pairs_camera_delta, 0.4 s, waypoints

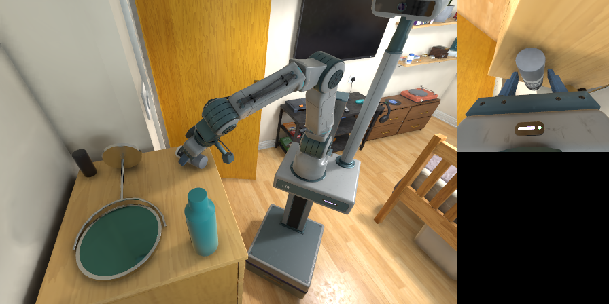R -121 11 700, -46 43 78, -56 54 -63, 61. Camera 481, -2 -76 -64

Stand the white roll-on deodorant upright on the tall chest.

position x=+0 y=+0 z=+0 grip=-30
